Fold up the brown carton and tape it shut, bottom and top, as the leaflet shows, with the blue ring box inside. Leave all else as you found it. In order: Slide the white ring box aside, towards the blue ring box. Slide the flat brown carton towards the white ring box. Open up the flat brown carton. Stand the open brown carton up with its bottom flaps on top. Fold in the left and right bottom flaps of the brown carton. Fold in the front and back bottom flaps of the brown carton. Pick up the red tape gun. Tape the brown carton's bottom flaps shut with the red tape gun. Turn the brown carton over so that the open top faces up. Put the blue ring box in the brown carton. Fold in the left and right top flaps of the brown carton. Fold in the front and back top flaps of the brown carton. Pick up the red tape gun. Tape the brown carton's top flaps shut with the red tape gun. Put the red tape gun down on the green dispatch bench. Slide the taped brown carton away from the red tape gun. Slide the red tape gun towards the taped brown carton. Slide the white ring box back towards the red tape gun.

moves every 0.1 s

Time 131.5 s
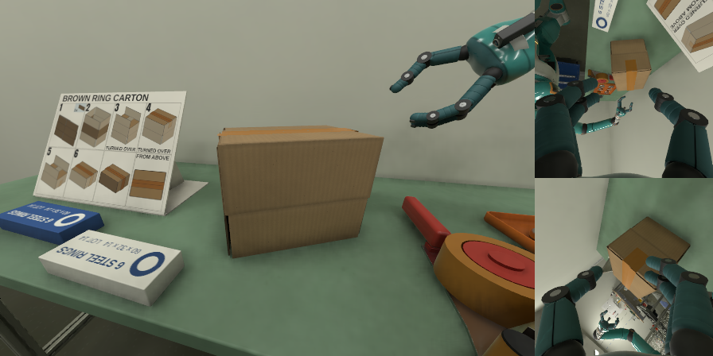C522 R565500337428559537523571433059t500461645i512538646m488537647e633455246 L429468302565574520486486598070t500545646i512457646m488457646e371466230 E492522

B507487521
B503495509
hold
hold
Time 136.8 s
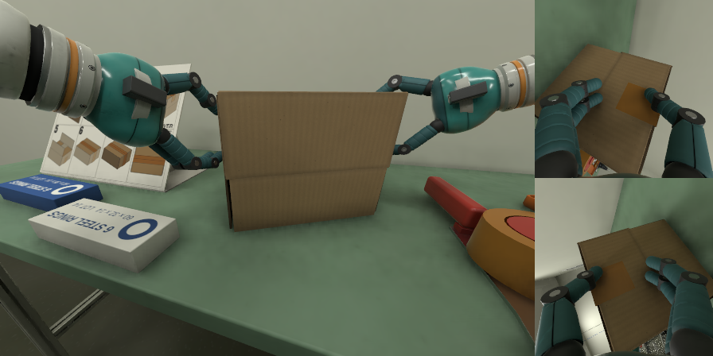C522 R548509334425536556518592465060t500461645i512538646m488538646e636458250 L478509321548537580504408540059t500538645i512462646m488462646e387512245 E492522

R489490495493497500500 L509490501494501496500t500503501
R489489495493497501500 L509489500493502496500t500504501
R489489495492498501500t500498501 L509488500493502497500t500505501m500502501
R488488496489498500500m500498501 L509488500491501496500t500506501
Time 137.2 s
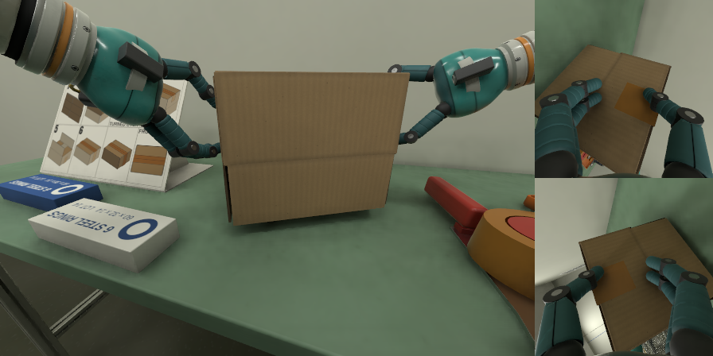C522 R548505334426543551520587455059t500463645i512538646m488540646e634450250 L478505322549545575502413550058t500536645i512462646m488460647e386507249 E492522

R488487497487498500500t500497501 L509487501489501495500t500507501m500503501
R488488497485498499500t500496501m500497501 L509486501487501495500
R488490497483498499500m500497501 L509487501485501495500t500507500e506481518
R488491497482499499500t500496500m500497501 L510488501484501494500
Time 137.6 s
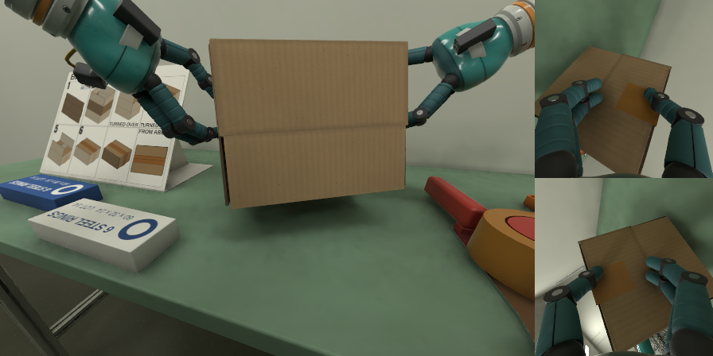C522 R548500334427554543523578441059t500462646i512538646m488539646e632445252 L478501322550555567499423564059t500538646i512462646m488462647e387499255 E492522

R488493498482499498500 L510489501484501493500t500507500
R488496498482499498500t500497500 L510492501483501493500
R488497498482499498500m500498502 L510494502483501494500m500502500
R488499498482499498500 L510496502484500494500
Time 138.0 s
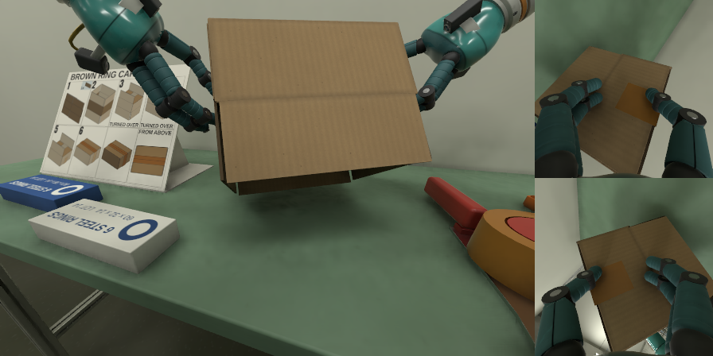C522 R548498334431568525526556422060t500460646i512538646m488537646e629443258 L478498322554569548496445583061t500540645i512462646m488462647e389493260 E492522

R488501498482499499500m500499502 L510498502484500493500
R488503498482499499500 L510500502483500493500
R487505498482499498500t500499500m500501501 L510502502483500494500
R487507499482500498500 L510505502484499494500t500504500
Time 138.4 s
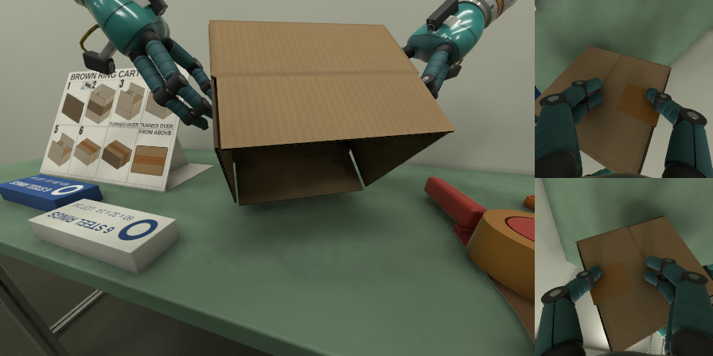C522 R548499334434575506528533410061t500459646i512538646m488536647e623442266 L478499322557576530494468595062t500540645i512462646m488461646e393491264 E492522

R487510498483500498500t500500501 L510507502484499493500
R488512498483499498500t500500501m500501501 L510510502484499494500
R488514498482499498500 L510512503484498494500t500503501m500503502
R488516498482500499500t500501500m500502502 L510514503483498494500
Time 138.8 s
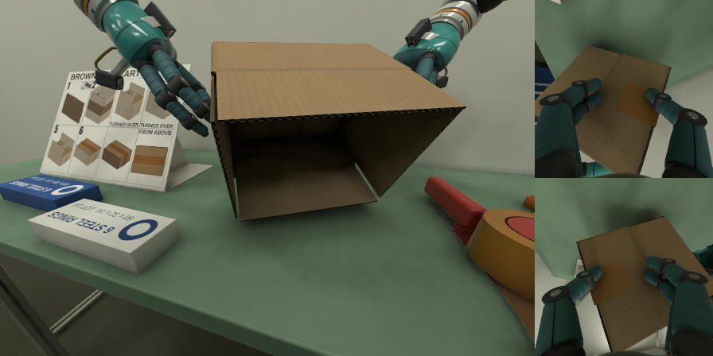C522 R548504335438578488529508405060t500460646i512538646m488537646e616444276 L478504322561578510492493599062t500540645i512462646m488460646e397492267 E492522

R487518498482499499500 L510516503483498494500
R487519498482499498500m500502501 L510517503484498495500t500499500i500502500m500503500
R487521498482500498500m500502501 L510520503484498495500t500494499i500505500m500506499
R488524499483500498500 L510523503484498495500t500490498i500508499m500510499
